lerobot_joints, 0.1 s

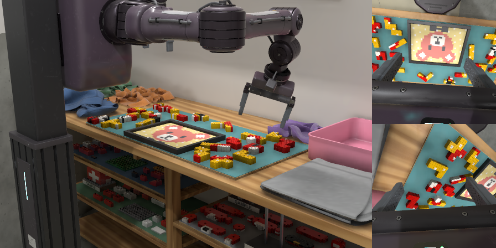R joints 81 95 -83 110 -80 20 72, 368 -393 168, 5 37 -93, -57 77 28, 110. L joints 154 14 -111 122 -49 50 -154, 308 -10 340, 0 0 -100, 0 100 0, 110. Torso joints 719. Base. Camera -691 -1253 538, 64 72 -28, 74 -67 -2
{"right_j1.pos": 81.4, "right_j2.pos": 95.3, "right_j3.pos": -82.5, "right_j4.pos": 110.4, "right_j5.pos": -79.6, "right_j6.pos": 20.3, "right_j7.pos": 72.2, "right_grip.pos": 100, "left_j1.pos": 154.4, "left_j2.pos": 13.7, "left_j3.pos": -110.9, "left_j4.pos": 122.1, "left_j5.pos": -48.5, "left_j6.pos": 50.1, "left_j7.pos": -154.1, "left_grip.pos": 100, "t1.pos": 719.3, "forward.pos": 0.0, "left.pos": 0.0, "turn_left.pos": 0.0}

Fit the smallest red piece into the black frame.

{"right_j1.pos": 80.7, "right_j2.pos": 90.1, "right_j3.pos": -82.0, "right_j4.pos": 109.7, "right_j5.pos": -81.0, "right_j6.pos": 17.0, "right_j7.pos": 66.8, "right_grip.pos": 100, "left_j1.pos": 154.5, "left_j2.pos": 13.7, "left_j3.pos": -110.8, "left_j4.pos": 122.0, "left_j5.pos": -48.5, "left_j6.pos": 50.2, "left_j7.pos": -154.1, "left_grip.pos": 100, "t1.pos": 719.3, "forward.pos": -0.1, "left.pos": 0.0, "turn_left.pos": 0.0}
